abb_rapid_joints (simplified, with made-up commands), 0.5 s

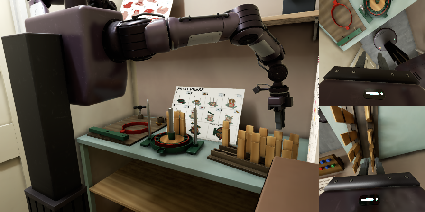R joints 102 56 -129 57 -70 15 14, 517 -556 187, -2 -10 -99, 98 -20 0, 20. L joints 158 39 -115 127 -76 53 135, 332 135 480, 0 0 -100, -63 -78 0, 34. Torso joints 853. Base. Camera -443 -628 495, 81 54 -23, 54 -84 -5
T_ROB_R: MoveAbsJ [101.6,55.7,-128.6,56.8,-70.1,15.2,14.2], v10, fine, tool0;
T_ROB_R: g_MoveTo 19.9;
T_ROB_L: MoveAbsJ [158.3,38.7,-114.6,127.2,-75.9,53.2,134.8], v10, fine, tool0;
T_ROB_L: g_MoveTo 34.1;
Set_torso [852.7];
Set_base [0.0,0.0,0.0];

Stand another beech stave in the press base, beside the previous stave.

T_ROB_R: MoveAbsJ [101.5,55.6,-128.4,57.0,-70.1,15.0,14.5], v10, fine, tool0;
Set_base [0.1,0.1,0.0];
